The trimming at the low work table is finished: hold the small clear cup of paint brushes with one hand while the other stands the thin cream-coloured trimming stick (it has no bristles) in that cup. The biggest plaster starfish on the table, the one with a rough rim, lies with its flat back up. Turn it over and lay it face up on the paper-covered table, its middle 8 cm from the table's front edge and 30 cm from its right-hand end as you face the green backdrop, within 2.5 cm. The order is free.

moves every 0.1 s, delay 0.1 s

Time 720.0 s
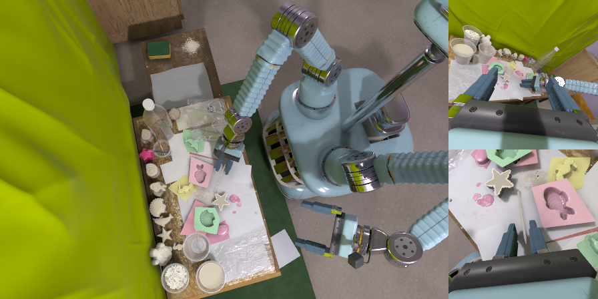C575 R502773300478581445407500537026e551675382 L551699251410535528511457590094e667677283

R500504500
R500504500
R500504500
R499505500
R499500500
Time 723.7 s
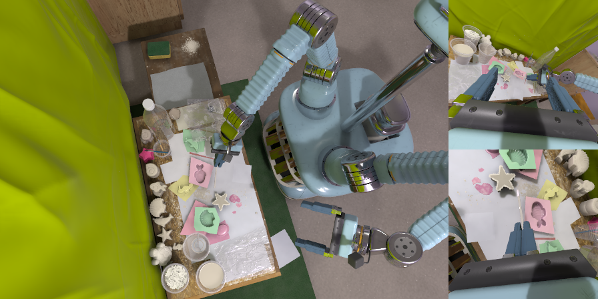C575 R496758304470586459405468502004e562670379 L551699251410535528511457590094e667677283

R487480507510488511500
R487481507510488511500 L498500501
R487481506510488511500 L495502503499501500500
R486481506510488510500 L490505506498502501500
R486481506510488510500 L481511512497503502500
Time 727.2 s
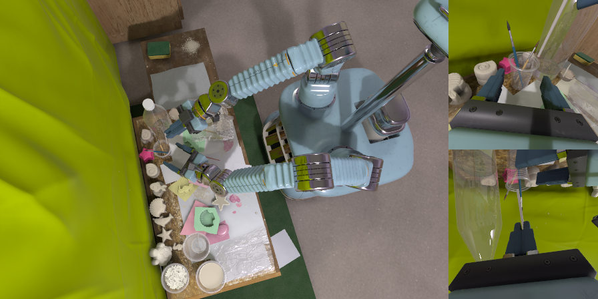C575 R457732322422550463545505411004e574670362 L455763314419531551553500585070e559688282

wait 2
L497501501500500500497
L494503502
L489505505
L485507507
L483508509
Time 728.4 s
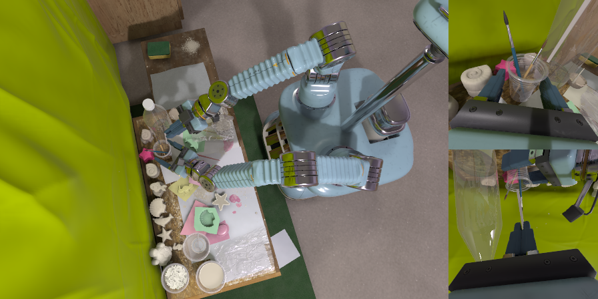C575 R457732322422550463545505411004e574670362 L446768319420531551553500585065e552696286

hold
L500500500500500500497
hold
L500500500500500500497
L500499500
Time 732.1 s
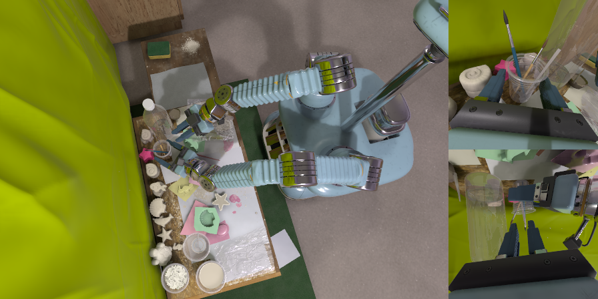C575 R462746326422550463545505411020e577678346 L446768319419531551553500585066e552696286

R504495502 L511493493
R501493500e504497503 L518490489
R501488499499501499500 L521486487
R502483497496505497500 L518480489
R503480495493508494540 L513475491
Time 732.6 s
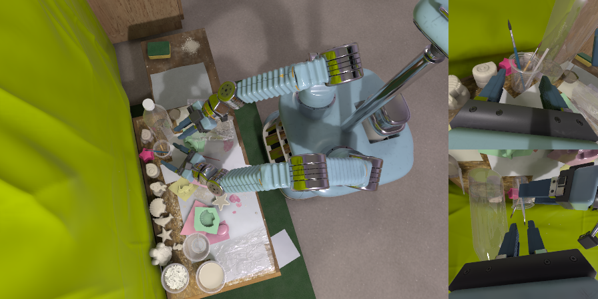C575 R464742326422551464544503410020e580674351 L454763314419530551553500585066e557690283

R505485492490510492540 L513471490
R507494490489512491540 L518468485500500499500
R509501488488512491537 L526470477501500499500
R509505488488512490500 L533475471503500498500
R509507487488512490500 L536480469504499498500
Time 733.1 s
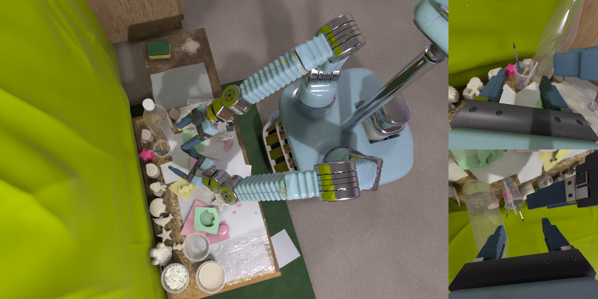C575 R468738321423556469524480405077e579668366 L464748305419531551553499585066e571680276

R509506488488512490500 L537481468504499498512
R510507487489512491500 L538481466505500498500
R509507488489512491500 L539482466505500498500
R509507487488512490500 L539482466504499498500
R509507488488512490500 L538483467504499497500
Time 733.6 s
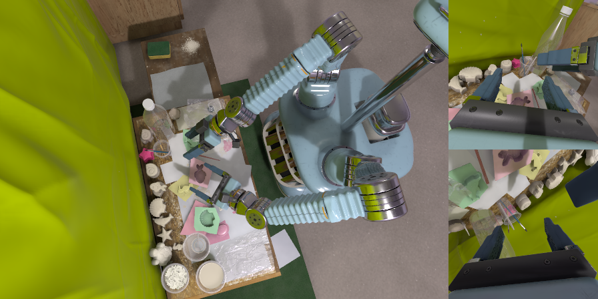C575 R472741314426562473497458409078e576668367 L484738288419529552551490585078e592672265

R509507487489512491500 L537483467505500497500
R509506486489512491500 L538482467505500498500
R509507487488512490500 L538481466504499498500
R509506488489511491500 L536483468504499498500
R505504492493507494500 L523489479503500498500
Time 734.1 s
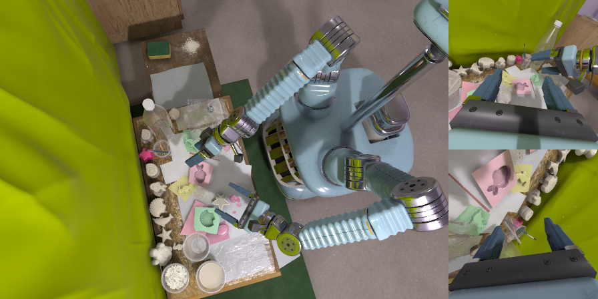C575 R477745308432569475470442424078e575669365 L504729270419528552549482585078e613669260

R502501497
hold
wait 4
L499499500
hold
hold
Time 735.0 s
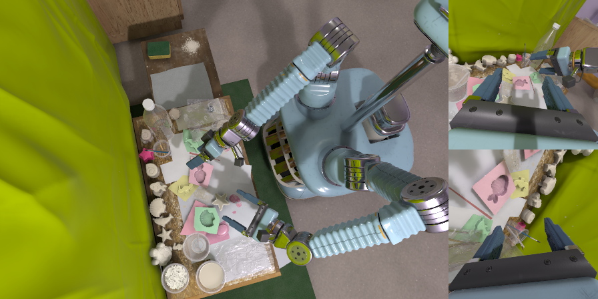C575 R478746306433570475465441427078e574670364 L508727266420528553549479585078e618669260

hold
R503503495495505496500 L515492487502500499500
R507505490490510492500 L531485473503499498500
R509506487489512491500 L538481467504499498500
R509507487489512491500 L537482467504499498500
R510507486488512490500 L535483470504499498500
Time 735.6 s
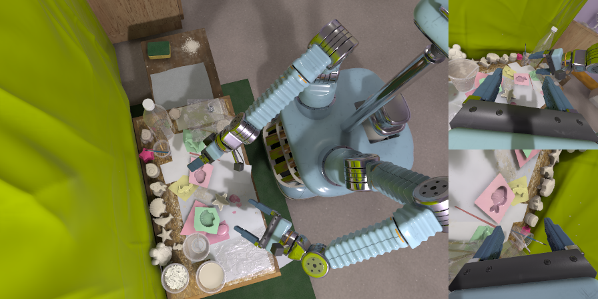C575 R481748302436573475452437439078e574670362 L518722257420528553547475584078e627669260

R509506487488512490500 L530485474504499498500
R509506487488513490500 L521490482505500498500
R509507486488512491500 L512494490505500498500
R509506486488512491500 L504497496505499497500
R509506486489512490500e496503497 L500498499504499498500
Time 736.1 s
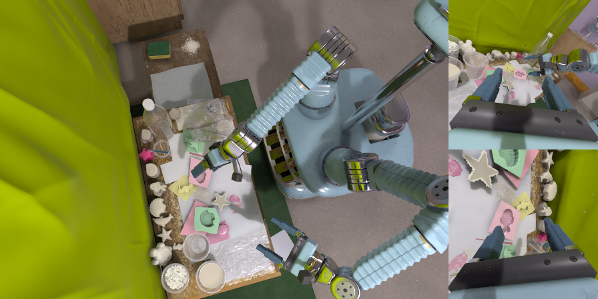C575 R486751295443577472430437467078e573672359 L531716245420526554545467583078e634670261

R509506487489512490500e495503497 L499499500504499498500
R509506487489512491500 L499499500504499498500
R509506486488512491500 L499499501504499498500
R509506486488512490500 L499499501504499498500
R509506486488512490500 L500499501504499498500
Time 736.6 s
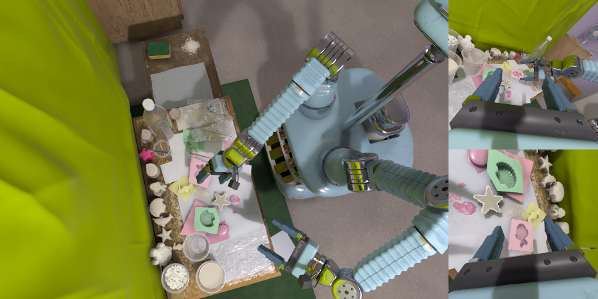C575 R491755287450580467416446497078e572673356 L531715245420525555542459581078e634670261

R509506486488512491500 L500499500504499498500
R509506486489512491500 L500499500505499498500
R509506486489512490500 L499499501505499498500
R509505486488512490500 L499500501504499498500
R508505487488512491500 L499500501504499498500
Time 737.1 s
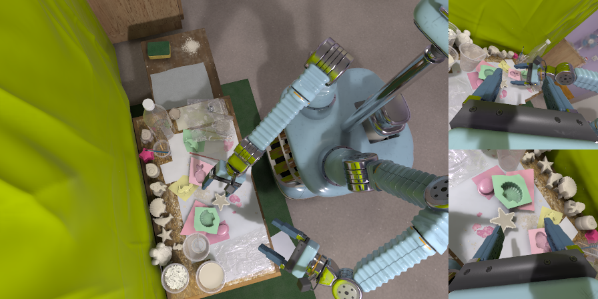C575 R496758280455580461411464527078e572675353 L532715245420523555539450578078e633670261

R508507487488512491500e502503493 L499499500504499498500
R507509488488512491500e503504491 L499499500504500498500
R505513492488512490500e498504494 L500499501503500498500
R503515496489512491500e493504497 L500499501502499499500
R501513498491510493500e491503500 L499499501
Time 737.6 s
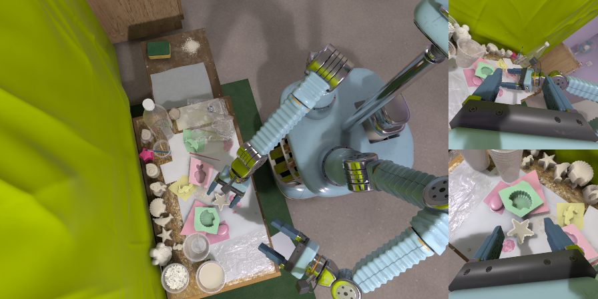C575 R499763273459578453416487552078e572677350 L532715245420523556536444574078e633670261

R500509499493507495500e492502502
R499504501496503497500
R500500500
hold
hold
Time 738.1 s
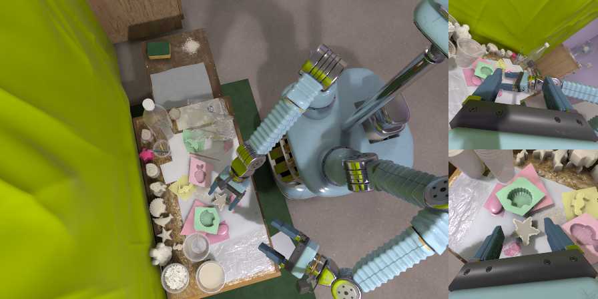C575 R500767273460576449421500562078e569678351 L531715245420522555536443574078e633670261

R500503500500500500494
R500507500
R499512500500500499500
R499515500
R499514500
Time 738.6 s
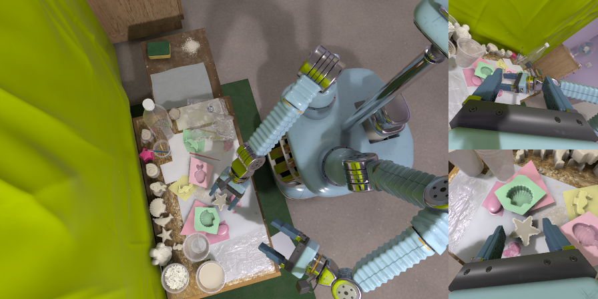C575 R500770272460576449421500562072e567679350 L531715245420522555536443574078e633670261

R500509500
R500504501
hold
hold
R499499500500500500494
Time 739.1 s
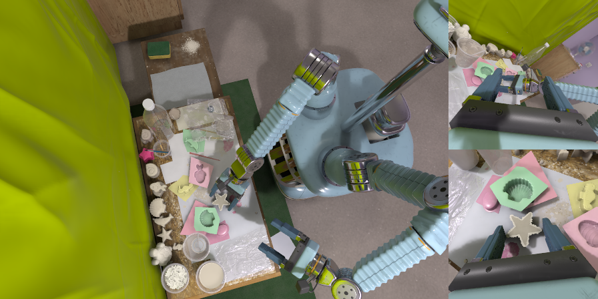C575 R500774272460576449421500562072e565680349 L531715245420522555536443574078e633670261

hold
R500500500500500500494
hold
R500500500500500500494
R499499500500500500494
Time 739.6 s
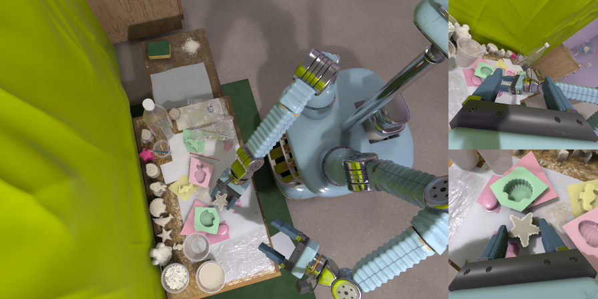C575 R500774272460576449421500562060e565680349 L531715245420522555536443574078e633670261

R499499501500500500494
hold
R500500500500500500494
hold
hold
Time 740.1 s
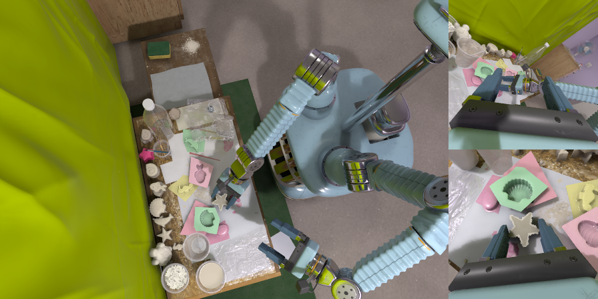C575 R500774272460576449421500562057e565680349 L531715245420522555536443574078e633670261

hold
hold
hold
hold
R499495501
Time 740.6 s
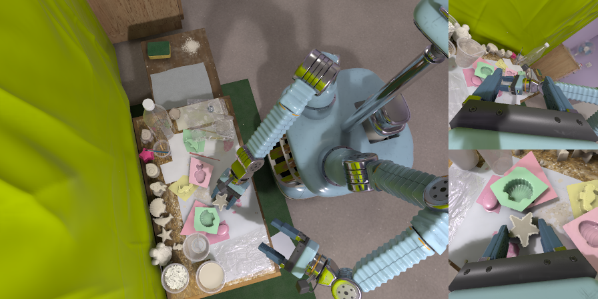C575 R500774272460576449421500562057e565680349 L531715245420522555536443574078e633670261

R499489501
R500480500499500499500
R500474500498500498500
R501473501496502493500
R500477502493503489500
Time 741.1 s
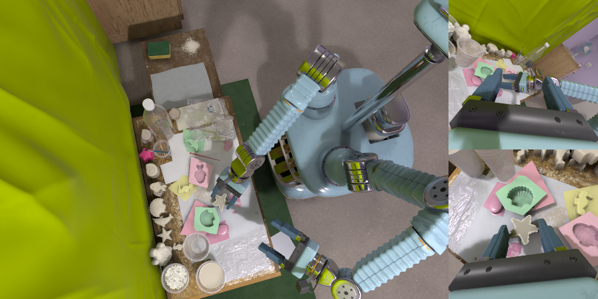C575 R500767272461576448421502562058e568678351 L531715245420522555536443574078e633670261

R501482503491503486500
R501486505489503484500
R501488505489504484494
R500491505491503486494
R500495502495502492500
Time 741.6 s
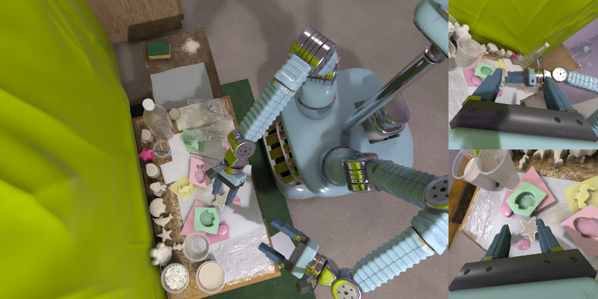C575 R501758274476574438429530564051e561675363 L531715245420522555536443574078e633670261

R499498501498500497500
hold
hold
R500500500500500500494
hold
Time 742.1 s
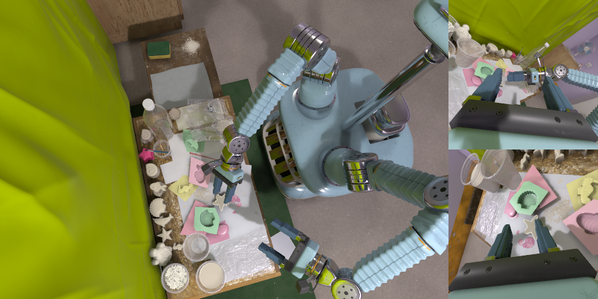C575 R501756274481573434432539563045e558675366 L531715245420522555536443574078e633670261

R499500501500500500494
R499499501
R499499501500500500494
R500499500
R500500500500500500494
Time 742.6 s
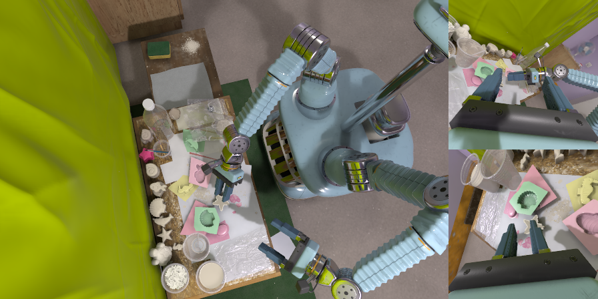C575 R501756275481573435432538563027e558675366 L531715245420522555536443574078e633670261

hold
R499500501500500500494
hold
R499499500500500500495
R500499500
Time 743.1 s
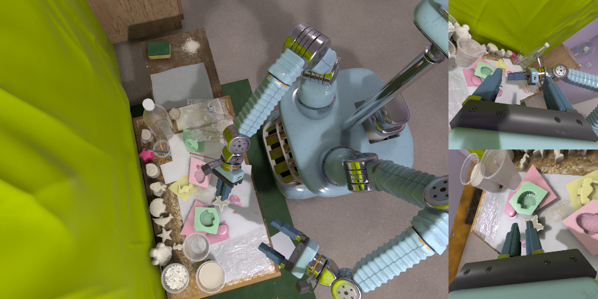C575 R501757274480573435432538563015e558675365 L531715245420522555536443574078e633670261

R500500500500500499497
hold
R499500501500500500540
R499501501501499503540
R499503500503498505540
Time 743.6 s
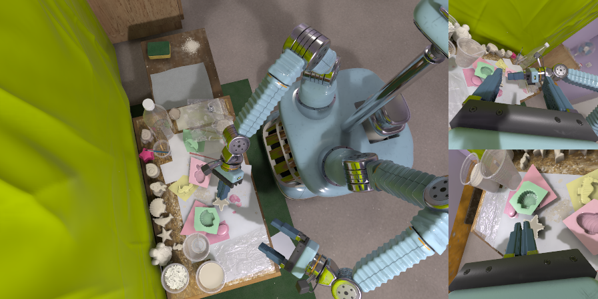C575 R501757274481573435433538563011e558675365 L531715245420522555536443574078e633670261

R499507498505498508540
R499511498506497511532
R499514498507497512500
R499515497507497512500
R500514497507497512500
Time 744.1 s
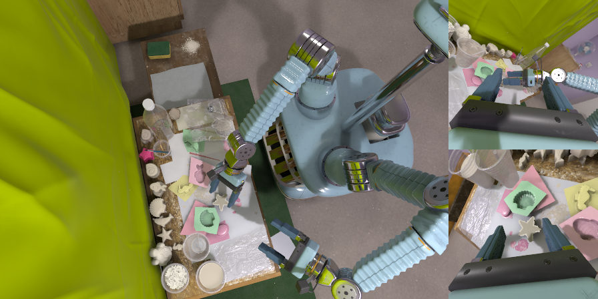C575 R500761274472576441425521563072e562676360 L531715245420522555536443574078e633670261

R500514498507497511500
R499513498506497509500
R499514499504498506500
R499515500
R500515500
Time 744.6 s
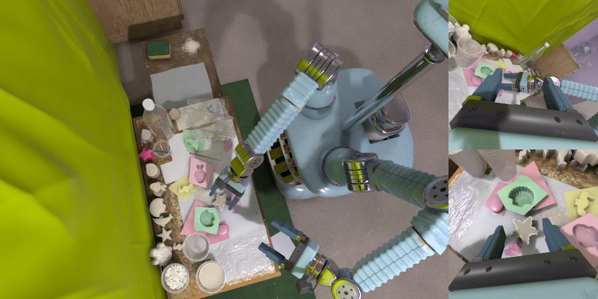C575 R500769272462576448420501560072e566678351 L531715245420522555536443574078e633670261

R500512500
R500508500500500500500
hold
hold
R500499500500500500493
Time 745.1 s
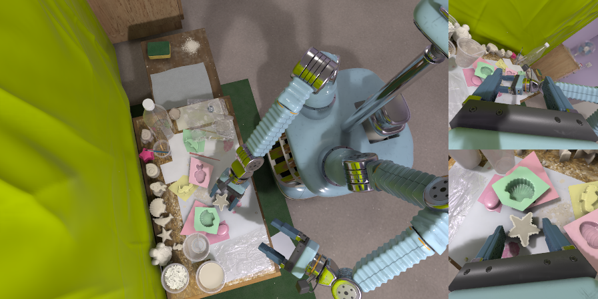C575 R500774272461576448420500560072e564680350 L531715245420522555536443574078e633670261

hold
R500499501500500500493
R499500501
R499500500500500500493
hold
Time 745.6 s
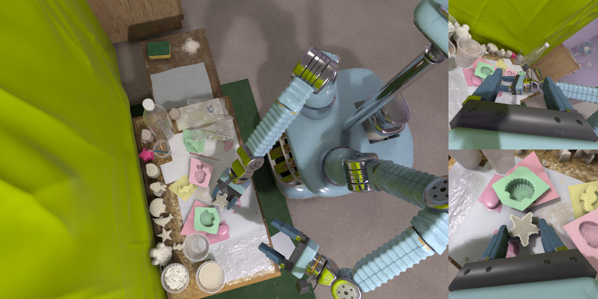C575 R500774272461576448420500560059e564680350 L531715245420522555536443574078e633670261

hold
hold
R500499501500500499493
R500499501500500499504
R499500500
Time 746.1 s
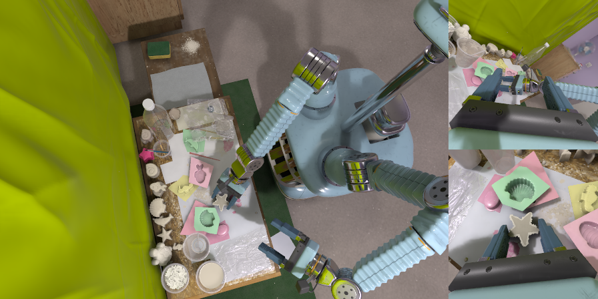C575 R500774272461576448420500560057e564680350 L531715245420522555536443574078e633670261

R499500500
R499498500
R500493500
R500486500
R500478501499500499500
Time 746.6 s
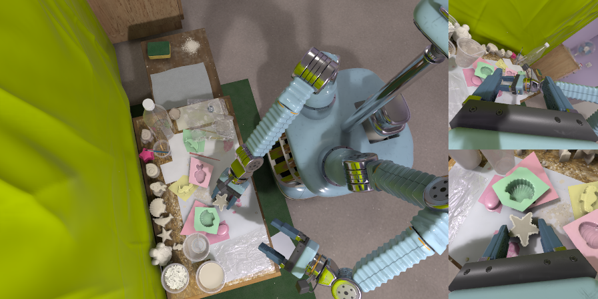C575 R500773272462576448420500560057e564680350 L531715245420522555536443574078e633670261

R500473501497501497500
R500473501494502492500
R501478503492503487500
R500483504490504485500
R501487504490504484500
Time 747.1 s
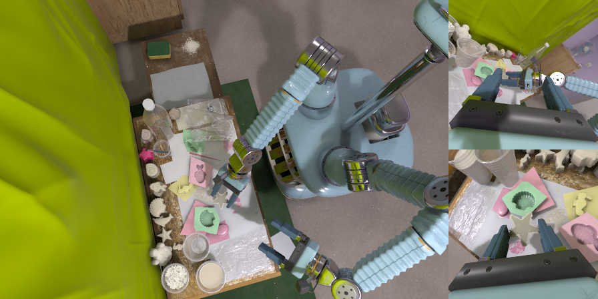C575 R501761273468576443422513561057e566676356 L531715245420522555536443574078e633670261

R501489505490504483500
R501490505489504484500
R500489505489504484500
R501489505490503484500
R500489505489503484500
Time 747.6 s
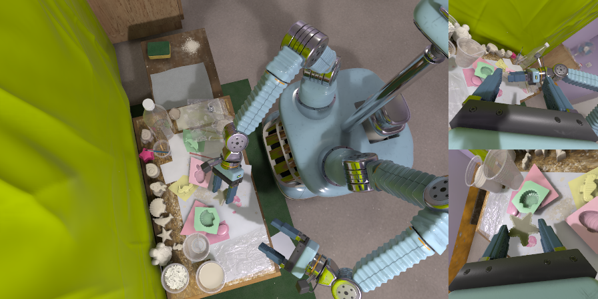C575 R501755275485571431436546561057e556675368 L531715245420522555536443574078e633670261

R500489505489504484500
R500488506490504484500
R500488506490504484500
R499488506489504484500
R500488505489504484500
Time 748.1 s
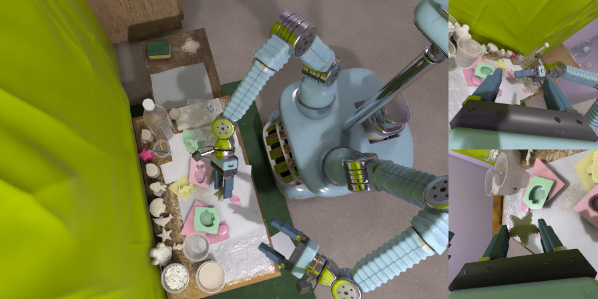C575 R502749277498558419457573553057e550677377 L531715245420522555536443574078e633670261

R500488505490504484500
R499488505490504484500
R499488505489504484500
R499488506489504484500
R499487506489503484500
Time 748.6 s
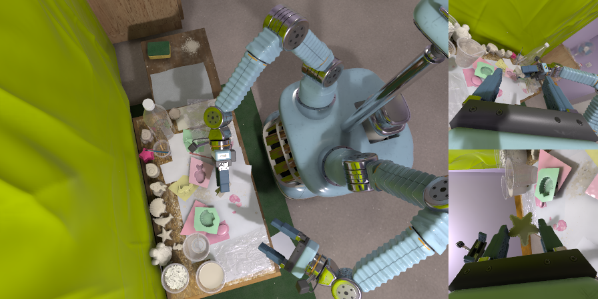C575 R502743280506540409485591539057e546679383 L531715245420522555536443574078e633670261

R498487506490504484500 L499499501
R499487506490504484500 L498500503
R499487506489504484500 L495500507
R498487506489504484500 L490501515
R498488507489504484500 L485502524
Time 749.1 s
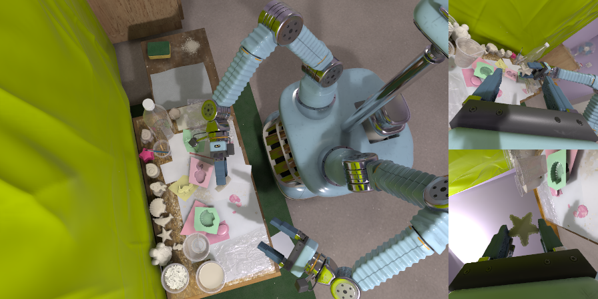C575 R502736283508520402515597521057e543680388 L531715246420522555536443574078e633670261

R498487507490504484500 L480504532
R498487506490503484500 L476504537
R497487507489504484500 L475504538
R497488507489504484500 L475504539
R497488507489504484500 L475505540
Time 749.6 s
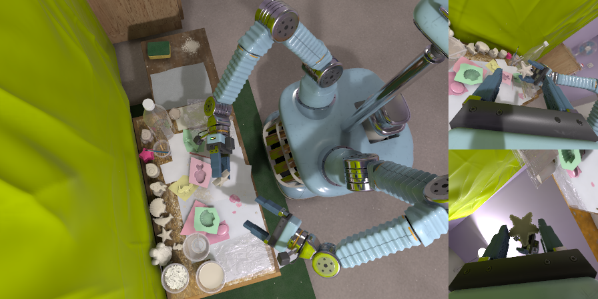C575 R501730286503499400543590500057e541682392 L520717262420522555536443574078e632670261

R497488507490504484500 L476505538
R497488506490504484500 L478504535501500500500
R497490505490503486500 L482503529
R497494504492503489500 L487502520500500500500
R498496503495502493500 L493501511
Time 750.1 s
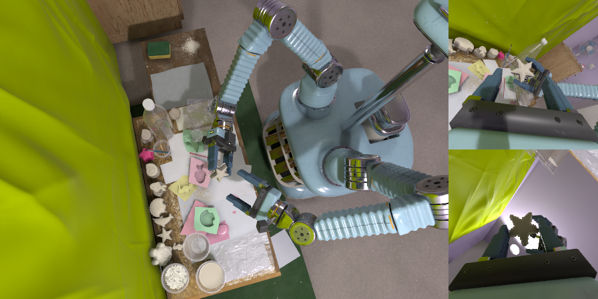C575 R499724289493480402566573480057e540683394 L509720281420522556536443574078e625669262

L497500505
hold
hold
hold
hold
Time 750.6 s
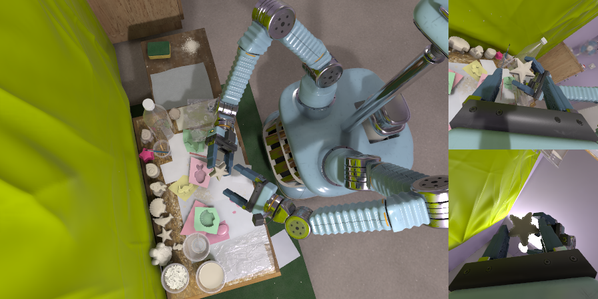C575 R499723290490476403570567476057e539683395 L507720284420522556536443574078e623669262

hold
hold
R500500500500500499500
hold
L499500501500500500494
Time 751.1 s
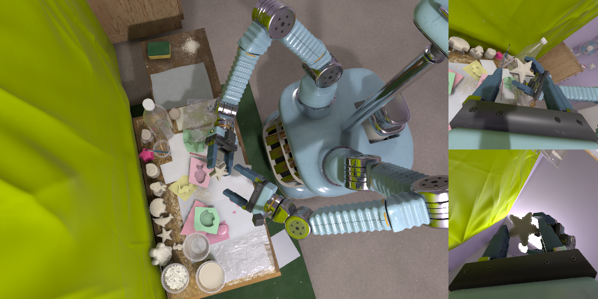C575 R499723290490476403570567476057e539683395 L507720284420522556536443574078e623669262

L498500502
L496500503
L491501505
L487503508
L485504510
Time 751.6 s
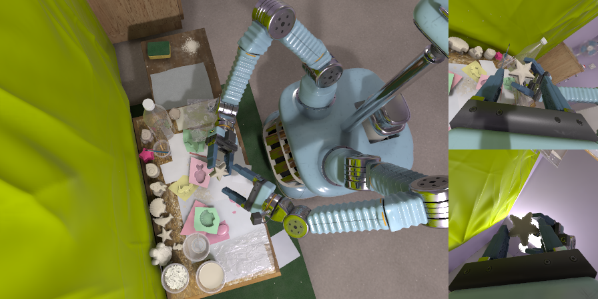C575 R499723290490476403570567476057e539683395 L505720285420522556536443574072e621669262

L485503509
L488502507499500500500
L492501505
L496500503
hold
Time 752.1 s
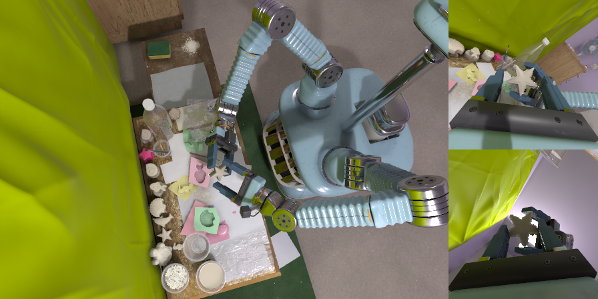C575 R499723290490476403570567476057e539683395 L499722289420522556536443574072e615668262

hold
L500500500500500500494
hold
L500500500500500500494
hold
